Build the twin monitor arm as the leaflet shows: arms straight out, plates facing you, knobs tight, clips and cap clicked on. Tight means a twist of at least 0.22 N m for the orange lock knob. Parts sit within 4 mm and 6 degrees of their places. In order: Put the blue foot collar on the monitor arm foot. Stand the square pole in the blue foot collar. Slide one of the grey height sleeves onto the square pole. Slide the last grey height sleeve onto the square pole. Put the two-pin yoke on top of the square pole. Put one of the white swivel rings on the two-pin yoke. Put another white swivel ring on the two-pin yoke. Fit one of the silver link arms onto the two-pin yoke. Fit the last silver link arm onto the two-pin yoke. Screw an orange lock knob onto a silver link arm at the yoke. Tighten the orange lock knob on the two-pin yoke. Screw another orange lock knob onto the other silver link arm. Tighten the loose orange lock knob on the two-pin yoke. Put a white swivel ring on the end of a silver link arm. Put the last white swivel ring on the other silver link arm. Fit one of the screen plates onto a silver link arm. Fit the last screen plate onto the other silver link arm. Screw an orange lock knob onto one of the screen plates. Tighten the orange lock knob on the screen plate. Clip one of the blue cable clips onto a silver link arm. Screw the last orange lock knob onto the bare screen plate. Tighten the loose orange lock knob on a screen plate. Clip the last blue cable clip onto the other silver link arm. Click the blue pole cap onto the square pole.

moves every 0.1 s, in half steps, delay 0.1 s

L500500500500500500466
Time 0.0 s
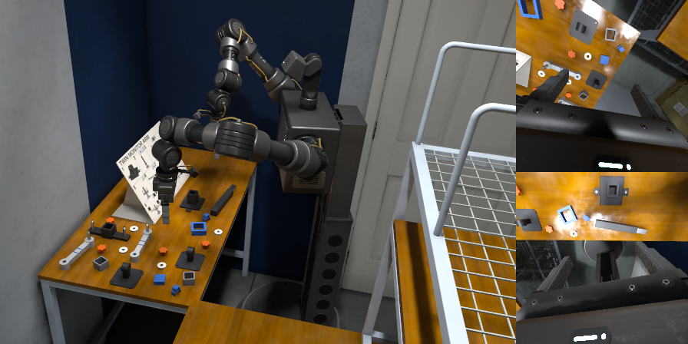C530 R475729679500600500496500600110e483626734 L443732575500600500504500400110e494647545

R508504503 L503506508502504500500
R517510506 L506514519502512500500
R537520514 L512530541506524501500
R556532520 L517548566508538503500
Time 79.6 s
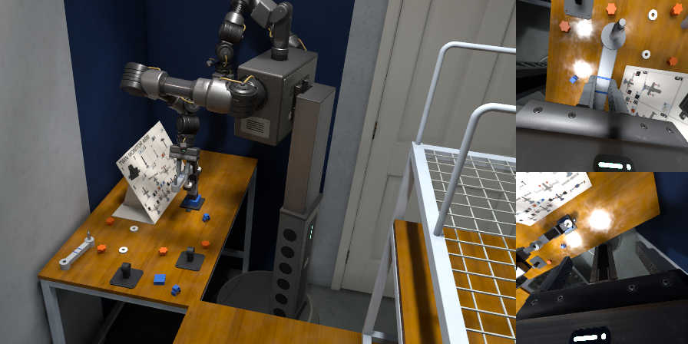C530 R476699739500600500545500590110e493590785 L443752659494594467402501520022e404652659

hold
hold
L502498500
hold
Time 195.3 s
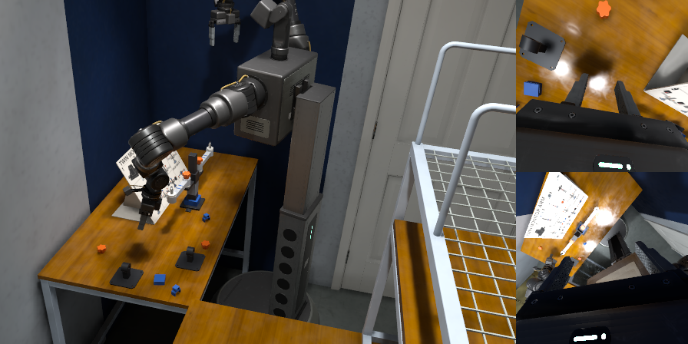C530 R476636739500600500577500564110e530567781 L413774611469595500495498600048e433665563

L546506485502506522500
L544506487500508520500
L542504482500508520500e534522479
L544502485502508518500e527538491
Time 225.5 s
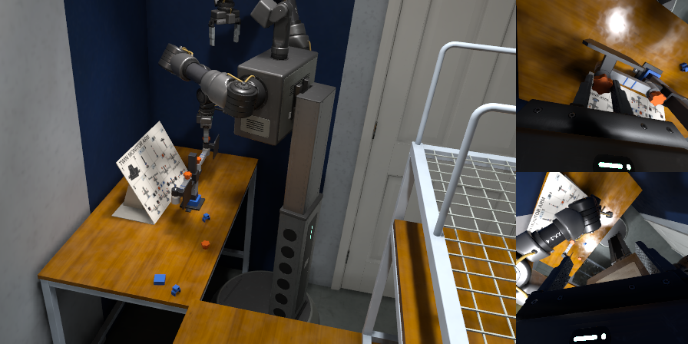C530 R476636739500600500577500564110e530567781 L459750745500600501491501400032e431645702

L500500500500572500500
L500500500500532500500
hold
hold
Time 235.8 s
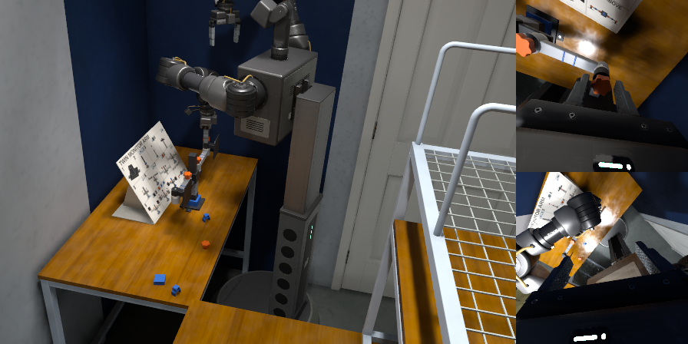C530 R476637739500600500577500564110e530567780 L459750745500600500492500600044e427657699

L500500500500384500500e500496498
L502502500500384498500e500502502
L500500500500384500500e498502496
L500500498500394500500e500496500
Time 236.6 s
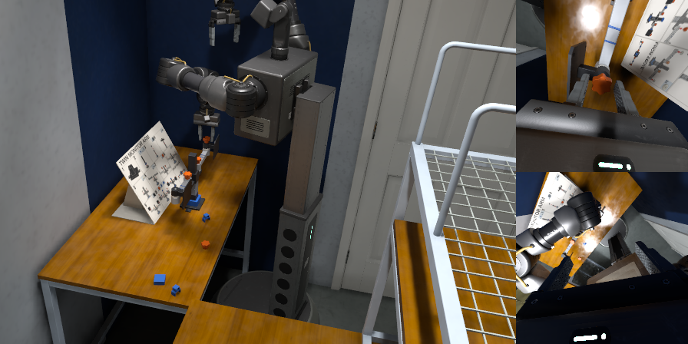C530 R476636739500600500577500564110e530567781 L459750745500600500401500515044e427657699

hold
L500500500500500500490
L500500500500500500490
L500500500500522500490
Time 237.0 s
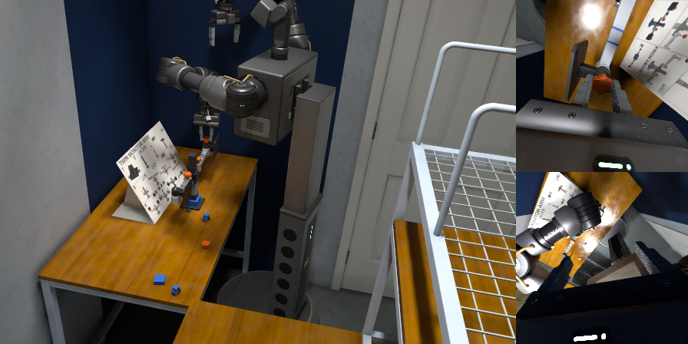C530 R476636739500600500577500564110e530567781 L459750745500600500400500508032e427657700

L500500500500562500500
L500500498500596500500
L500500500500610500500
L500500500500612500500e511470509
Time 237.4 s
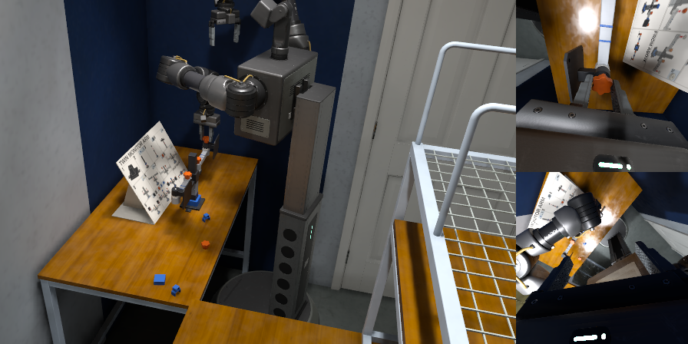C530 R476636739500600500577500564110e530567781 L459750745500600500409500541032e428655700

L500500500500612500500
L500500500500612500500
L500500500500612500500
L500500500500612500500
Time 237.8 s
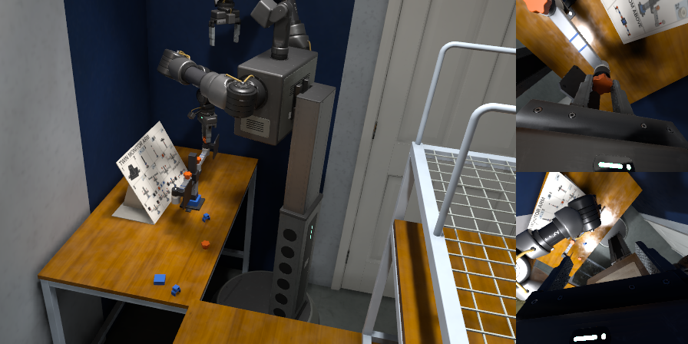C530 R476636739500600500577500564110e530567781 L459750745500600500461500592032e429649702

L500500500500612500500e504484502
L500498500500612500500e504496502
L500500500500612500500e500500500
L500500500500612500500e496502498
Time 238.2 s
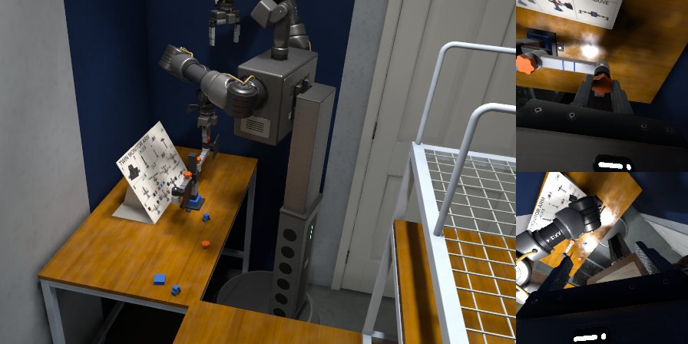C530 R476636739500600500577500564110e530567781 L459750745500600500535500594032e431646703

L500500500500612500500e496502498
L500500500500614500500
L500500500500614500500e500500500
L500500500502612500500
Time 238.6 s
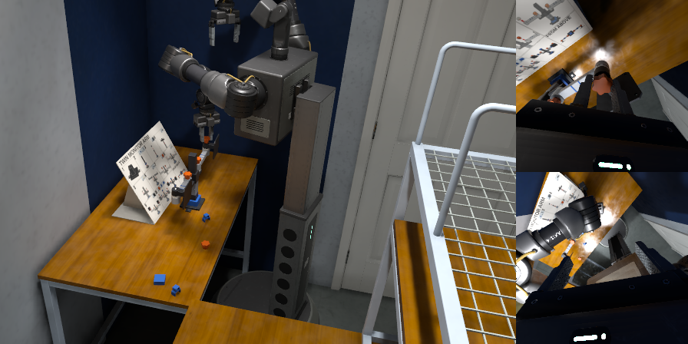C530 R476636739500600500577500564110e530567781 L459750744500600500589500545032e431646703

L500500500502612500500e494506495
L500500500500612500500
L500500502500612500500e496508498
L500500502500612500500
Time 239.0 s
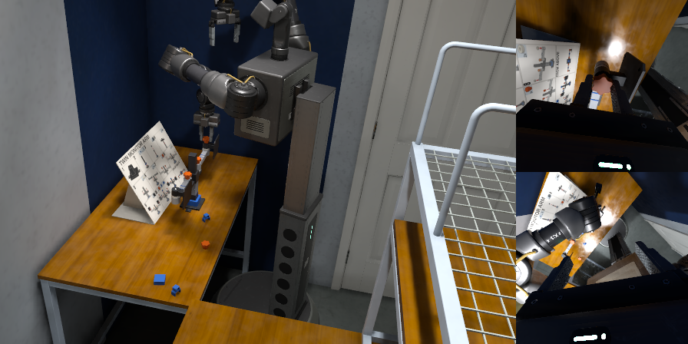C530 R476636739500600500577500564110e530567780 L459750744500600500596500472032e431646703

L500500500502614500500e494504495
L500500500502614500500
L502500500500612498500e496504498
L500500500500612498500e500502500
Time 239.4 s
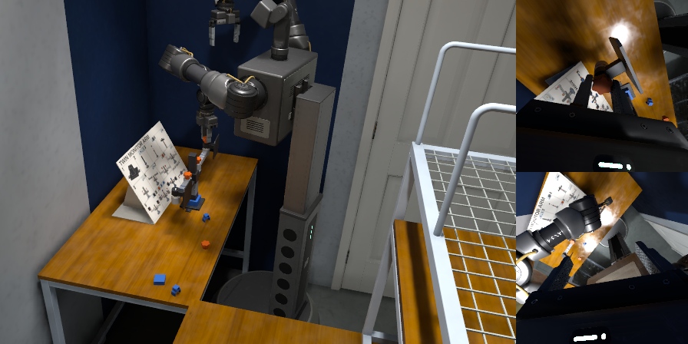C530 R476636739500600500577500564110e530567780 L459750744500600500551500414032e431646703

L500500500500612498500
L500500500500612500500
L500500500500614500500
L500500500500590500500
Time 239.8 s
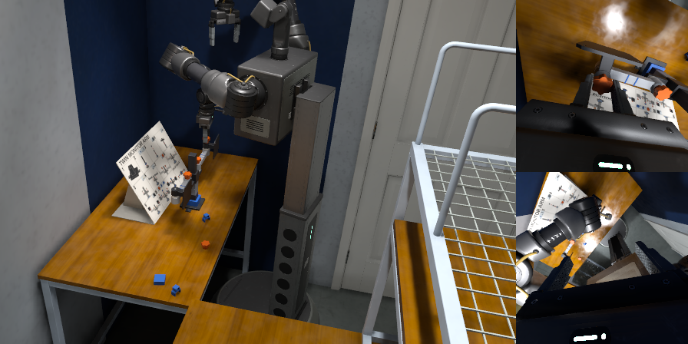C530 R475636739500600500577500564110e530567781 L459750745500600500480500402032e432644704

L500500500500550498500
hold
hold
L500500500500500500500
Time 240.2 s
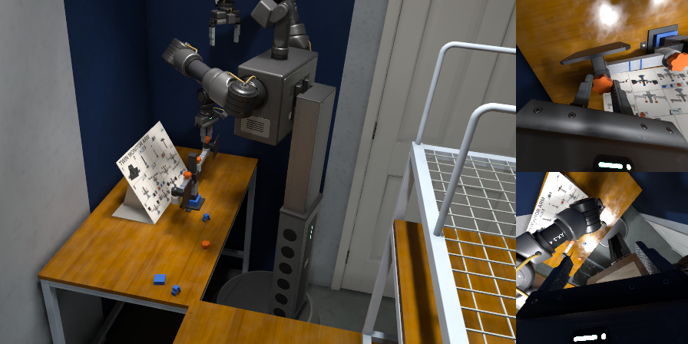C530 R476636739500600500577500564110e530567781 L459750745500600500442500419032e434641705

L500500500500500500512
hold
hold
hold
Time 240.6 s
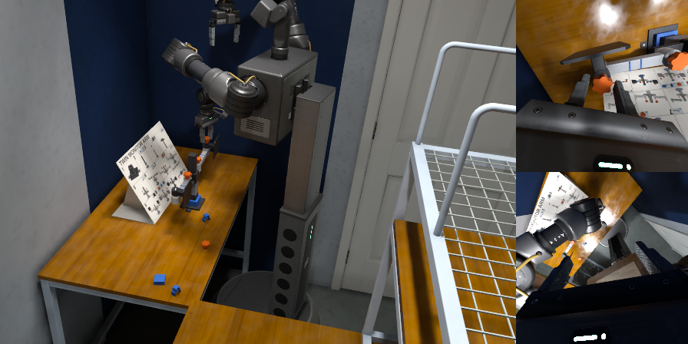C530 R476636739500600500577500564110e530567781 L459750745500600500442500419044e434641705

L500500498500492500500
L502500498500458500500
L502500500500418500500
L500500500500392500500
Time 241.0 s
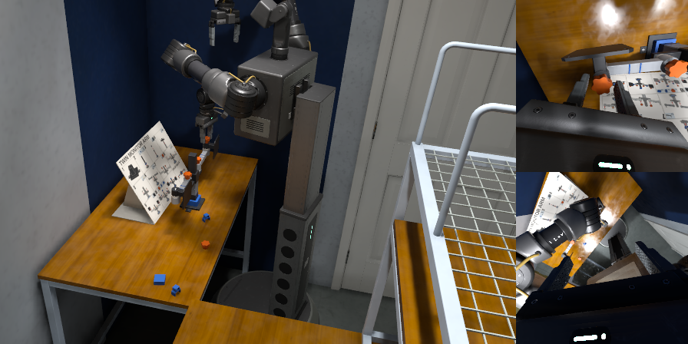C530 R476636739500600500577500564110e530567781 L459750744500600500450500413044e433642704

L498500500500384500500
L500500500500384500500
L500500500502384500500
L500500500500384500500
